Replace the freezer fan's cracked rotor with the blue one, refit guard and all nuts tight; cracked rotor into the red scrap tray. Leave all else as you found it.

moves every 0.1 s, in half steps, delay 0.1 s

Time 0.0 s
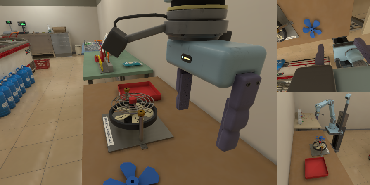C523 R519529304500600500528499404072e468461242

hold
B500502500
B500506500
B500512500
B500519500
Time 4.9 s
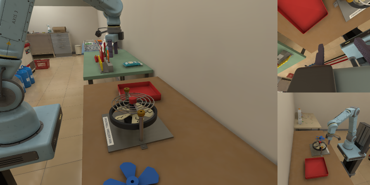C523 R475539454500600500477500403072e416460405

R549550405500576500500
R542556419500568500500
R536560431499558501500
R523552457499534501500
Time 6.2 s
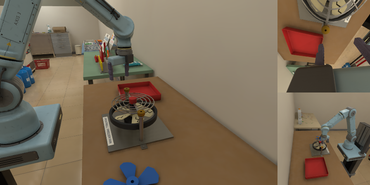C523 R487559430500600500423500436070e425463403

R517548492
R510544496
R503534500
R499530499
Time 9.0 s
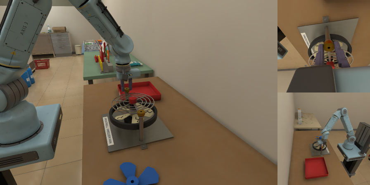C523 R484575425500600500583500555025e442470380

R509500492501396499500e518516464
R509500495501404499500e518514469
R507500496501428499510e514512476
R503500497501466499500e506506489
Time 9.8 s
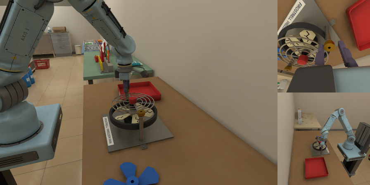C523 R487575423500600500515500599035e446473373

hold
hold
R494500497500538500500
R489500497500576500500
R486500502500598500500
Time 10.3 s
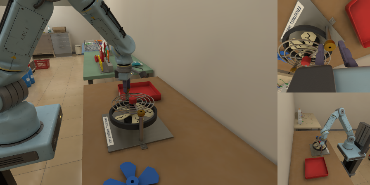C523 R485575422500600500542500591035e444471376

R486500508500604500500
R490500512500606500500
R492500515500606500500
R495500515500610500500
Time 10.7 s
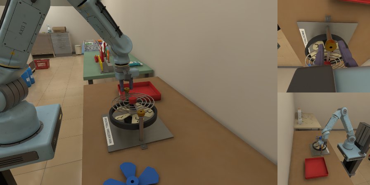C523 R483575425500600500594500533035e440468384

R498498515500612500500
R502500517500610500500
R505502517501612501500
R508500514501612501500
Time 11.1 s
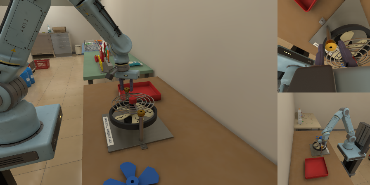C523 R483575428500600500587500451035e437467392

R511498512500616500500
R515500510499616501500
R517500506500616500500
R518500502500618500500e498504527
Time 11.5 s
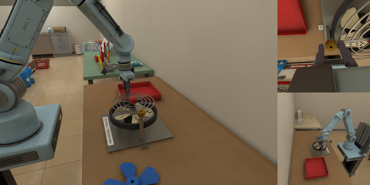C523 R486575430500600500528500404035e435467398

R516500499500616500500
R517502495501618501500
R514502492501618501500
R513500488500618500500
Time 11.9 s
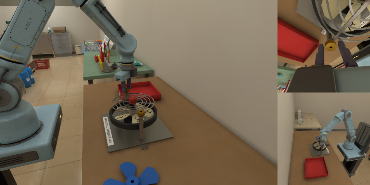C523 R489575430500600500443500418035e435468404

R510500485500618500500
R506500483501618501500
R503500483501618501500
R498500483499618501500
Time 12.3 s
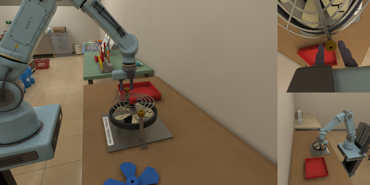C523 R491575426500600500400500504035e432469412

R493500484499618501500
R492500488500610500500
R489500491501598499500
R489500497500572500481
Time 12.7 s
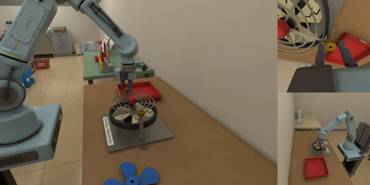C523 R490575423500600500435500576035e428470419

R493500501500536500500
R497502503500506500500
R499500501500494500500
R500500503500476500500
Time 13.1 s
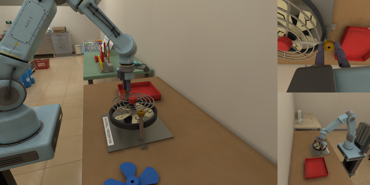C523 R489575423500600500447500585025e427470421

R504500504500446500500e512496475
R505500506500418500500
R505500509500398500500
R504500510500386500500
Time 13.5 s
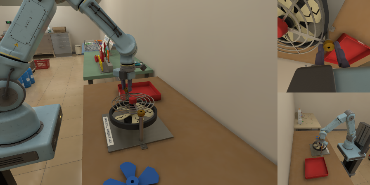C523 R490575425500600500415500553025e429469417

R501500513500382500500
R498500513500382500500
R497500511500384500500
R494500511500382500500
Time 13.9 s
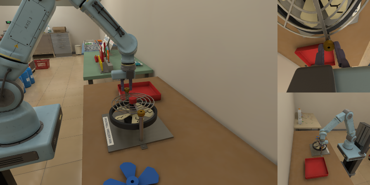C523 R490575427500600500405500468025e432469410

R491500508500382497500
R490500507501382499500
R488500505501380499500
R489500502501382499500
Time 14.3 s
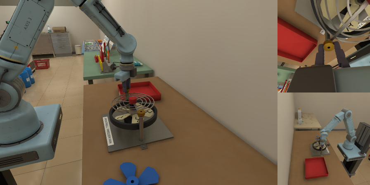C523 R488575429500600500477500403025e434468402

R489500500501384499500
R489500497501384499500
R489500494501380499500
R490500493501382499500
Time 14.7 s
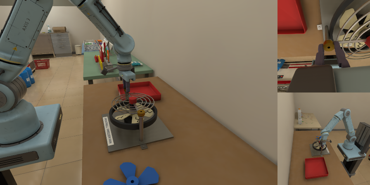C523 R485575429500600500562500421025e436467395

R495500491501388499500e513502461
R496500490501388499500e514504459
R498500489501386499500e513504461
R500500489501386499500e514506462
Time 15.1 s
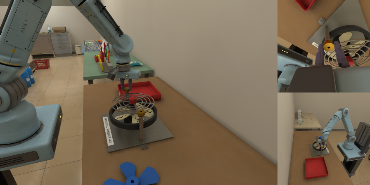C523 R484575427500600500599500484025e438468389

R503500489501388499500e517508462
R505500490501390499500e517510462
R506500492501392499500e518512464
R507500493501390499500e518514464
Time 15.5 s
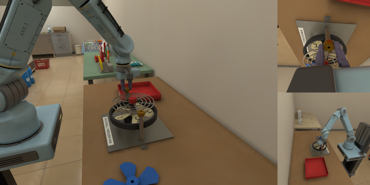C523 R485575424500600500578500563025e442469381

R509500495501400499500e518514467
R507500496500414500510e515514472
R504500499500446500500e511510482
R503500500501482499500
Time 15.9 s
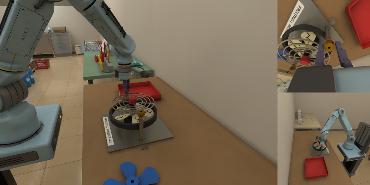C523 R486575423500600499517501599035e446473374

hold
hold
hold
R493500498500542500500
R487500498500586500500
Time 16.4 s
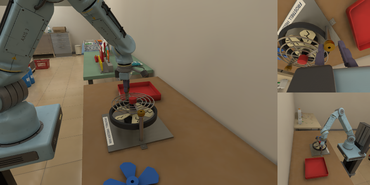C523 R486575423500600500520500598035e445472374

R486500502500604500500
R488500508501606501500
R490500512501606501500
R491500514500606500500
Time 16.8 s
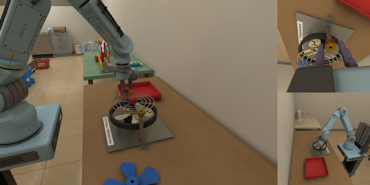C523 R484575424500600500577500564035e442469379

R495500515500610500500
R499500517500610500500
R504500516500610500500
R507500516500614500500
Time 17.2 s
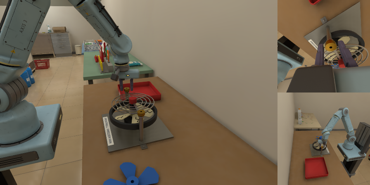C523 R483575427500600500597500477035e437467390

R508500514500612500500
R512500513499614501500
R515500510500616503500
R517500506501618501500
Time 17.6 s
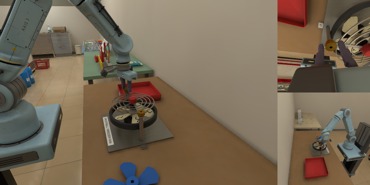C523 R485575430500600500555500417035e436467396

R517500501500618500500
R517500498500620500500
R516500493500618500500
R515500489500616500500
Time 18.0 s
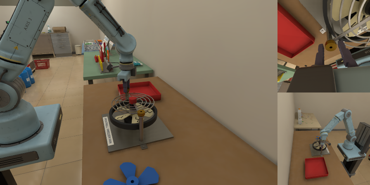C523 R489575430500600500458500409035e434468405

R512500489501616501500e498504521
R509500486501618501500e495504521
R506500483500616500500e491504525
R501500483499618501500
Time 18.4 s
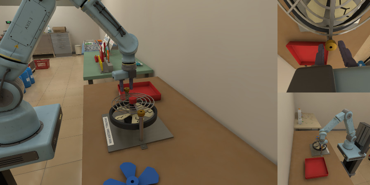C523 R491574428500600500407500464035e433469409

R498500483501620501500
R495502483500620500500
R492502486500612500500
R488500492500600500500
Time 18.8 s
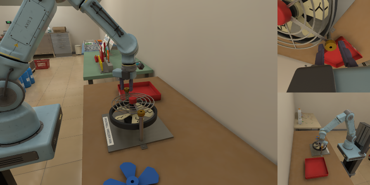C523 R491574424500600500414500551035e430469415

R489500497500574500481
R493500501500538500500
R497500503500508500500
R500500503500494500500
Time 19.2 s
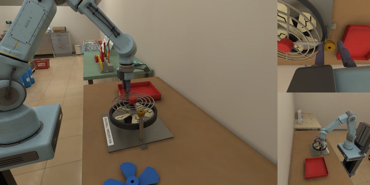C523 R489575423500600500454500589029e426470421

R501500501500474500500
R504500504500442500500
R507500507500412500500
R507500510500392500500
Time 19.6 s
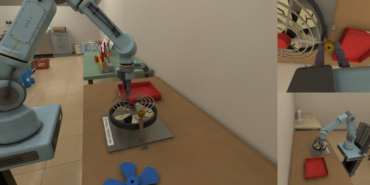C523 R489575424500600500429500571025e428469417

R505498512500384500500
R501498513500382500500
R498498513500382500500
R497498511500382500500
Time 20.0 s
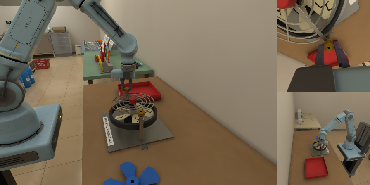C523 R490575426500600500400500491025e432469410

R494498511501382499500
R493498510501384499500e511496465
R490498507500384497500e511496465
R488498505500382497500
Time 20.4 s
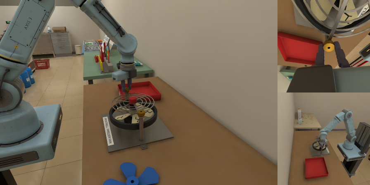C523 R489575429500600500435500424025e434468405

R489498502501382499500
R489498500500382500500
R489498497501382499500
R489498494501384499500
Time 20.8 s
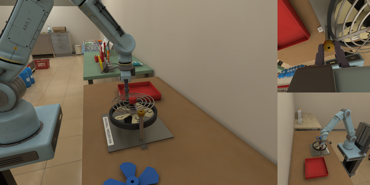C523 R486575429500600500529500404025e436467397

R490498493501382499500
R493498490501384499500
R496498490501386499500
R498498489500388500500
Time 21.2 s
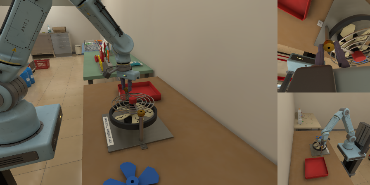C523 R484575427500600500593500463025e438467389

R500498489501388499500
R503498489501388499500
R505498490500390500500
R506498492501390499500
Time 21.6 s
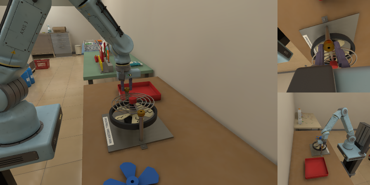C523 R484575425500600500589500545025e441469382

R507498493501394499500
R509498495500400500500e520516462
R509498497501410499510
R506498497501444499500
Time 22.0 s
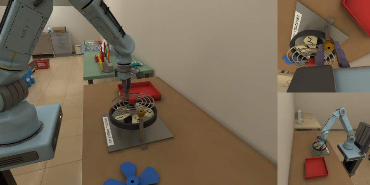C523 R486575423500600500532500595025e446472374

R503498500500480500500
hold
hold
hold
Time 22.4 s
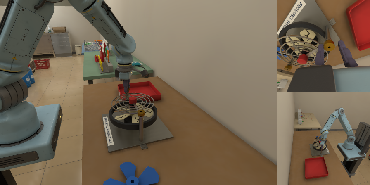C523 R487574423500600500515500599035e446473373

R493502498500540500500
R486502497500580500500
R484500501500598500500
R487500507500604500500
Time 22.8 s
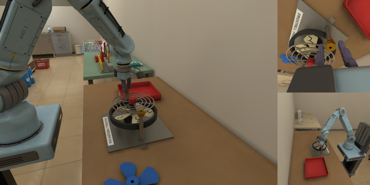C523 R485574423500600500551500586035e444471376

R490500512500608500500
R492500515500606500500
R495500515500608500500
R499500517500610500500
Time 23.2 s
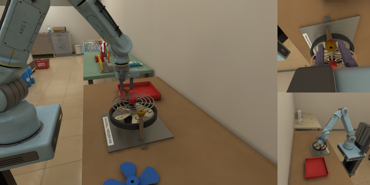C523 R483574425500600500598500522035e440468384

R502498517500612500500
R507500516500614500500
R508500514500612500500
R511500512500614500500
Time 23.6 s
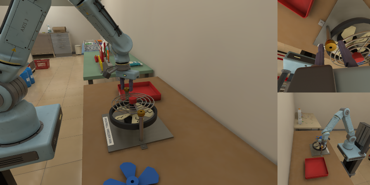C523 R484574429500600500574500433035e436467394

R514500509500618500500
R517500506501620501500
R517500503501616501500
R518500499499616501500e499504525
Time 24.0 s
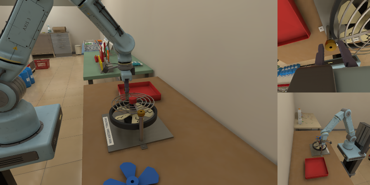C523 R487574430500600501495501400035e435468401

R517500495499618501500
R516502491500620500500
R512500489500618500500
R509500486501616501500
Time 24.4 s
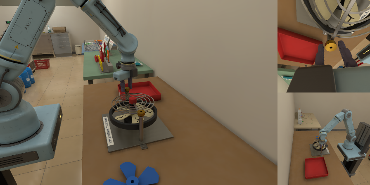C523 R490574429500600500425500433035e434468406

R506500483501618501500
R502500482500618500500
R498500483500618500500
R495502483500616500500
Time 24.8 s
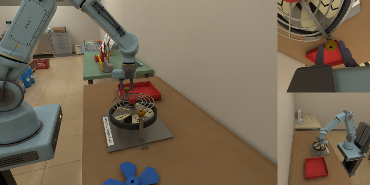C523 R491574426500600500401500516035e432469412

R492502486500612500500
R488500492500600500500
R487500498500574500481
R493500501500536500500
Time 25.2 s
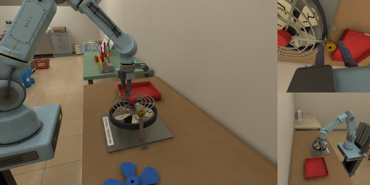C523 R489574423500600500442500581035e428470418

R499500501500506500500
R500500503500492500500
R501500504500476500500
R504500504500446500500
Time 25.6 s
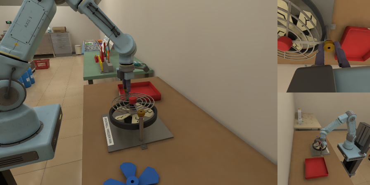C523 R489574423501600500446500584025e427470420

R507500507500418500500
R507500510500396500500
R505498512500386500500
R501498513500384500500
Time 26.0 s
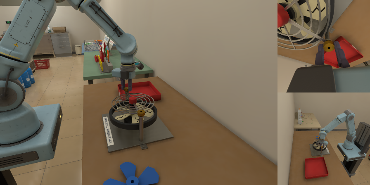C523 R490574425500600500406500534025e429469415

R498498513500382500500e515496464
R495498513500380500500e515496464
R494498511501384499500
R493498510500384497500
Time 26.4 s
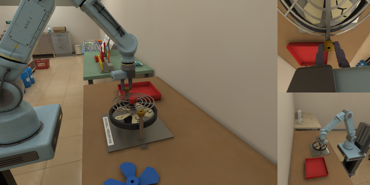C523 R490574428500600500415500448025e433468408

R490498507500382497500
R488498505501382499500
R489498502500382500500
R489498500501384499500
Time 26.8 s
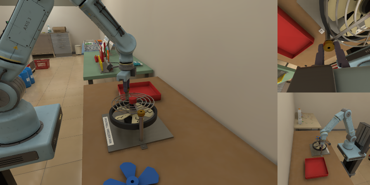C523 R487574429500600500498500400025e435467400

R489498497501382499500
R489498494501382499500
R490498493501382499500
R493498490501388499500
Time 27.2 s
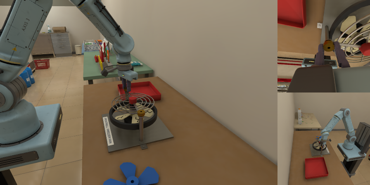C523 R485574428500600500577500436025e437467393

R495498488501388499500
R498498489501388499500
R500498489501388499500
R503498489501388499500
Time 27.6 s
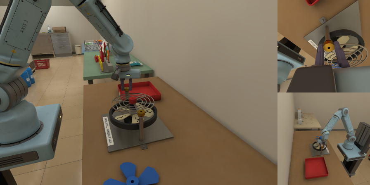C523 R484574426500600500599500516025e440468385

R505498490501388499500e518512458
R507498490501390499500e518514458
R509498492501392499500e520514462
R509498495501402499500e518514467
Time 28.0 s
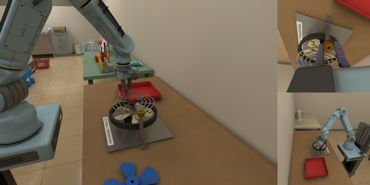C523 R485574424500600500563500578025e443470379

R509498497501412499510
R504498499501446499500
R501498499501480499500
hold
